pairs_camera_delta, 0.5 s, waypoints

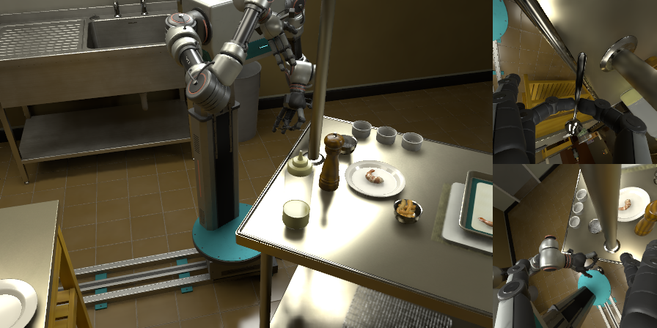R 153 -397 1605, 64 48 60, -13 84 -53, 126, tips 0 -76 145, 23 99 133, 0 74 147, -23 99 133. L 174 -129 1847, -15 99 0, 53 8 -84, 2, tips 0 12 128, 23 -82 144, 0 -7 131, -23 -82 144. Base. Camera 1058, 0 -80 -60

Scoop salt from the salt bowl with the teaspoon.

R: position x=+3 y=-1 z=+1 rotation rx=+0.0 ry=+0.1 rz=-0.1 thumb thumb_x=+0 thumb_y=+1 thumb_z=+0 index index_x=+0 index_y=+4 index_z=-4 ring ring_x=+0 ring_y=+4 ring_z=-4 | L: position x=+12 y=-11 z=-10 rotation rx=-1.1 ry=+6.5 rz=-0.4 grip=-2 thumb thumb_x=+0 thumb_y=-4 thumb_z=-2 index index_x=+0 index_y=+0 index_z=+0 middle middle_x=+0 middle_y=+7 middle_z=-4 ring ring_x=+0 ring_y=+0 ring_z=+0 | base forward=+0 left=+0 turn_left=+0.0
